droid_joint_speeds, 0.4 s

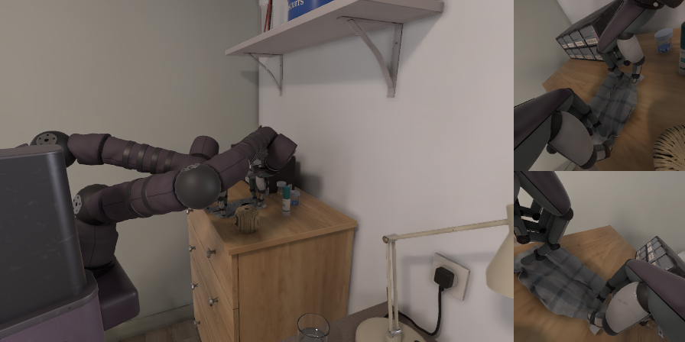R joints -13 -69 -59 97 -40 74 -58, -30 -697 28, 7 -2 -100, 99 -9 7, 0, tips 15 33 141, 15 47 142, 7 37 66, -9 37 57, -23 35 52. L joints -82 80 49 63 -83 72 98, -25 -554 31, -6 -6 -100, -74 67 1, 0, tips 16 -29 139, 15 -51 141, 7 -35 80, -9 -32 70, -23 -31 62. Torso joints 495. Camera -785 -61 410, 74 -62 -26, -64 -77 0

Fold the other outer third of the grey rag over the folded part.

[0.04, 0.06, -0.06, -0.01, 0.10, -0.06, -0.09, 1.00, 0.000, 0.000, 0.000, 0.000, 0.000, 0.000, 0.000, 0.000, 0.000, 0.000, 0.000, 0.000, 0.000, 0.000, 0.000, 0.00, 0.01, -0.01, 0.04, 0.00, -0.01, 0.03, 1.00, 0.000, -0.013, 0.000, 0.000, 0.007, 0.000, 0.000, 0.000, 0.000, 0.000, 0.000, 0.000, 0.000, 0.000, 0.000, 0.003]
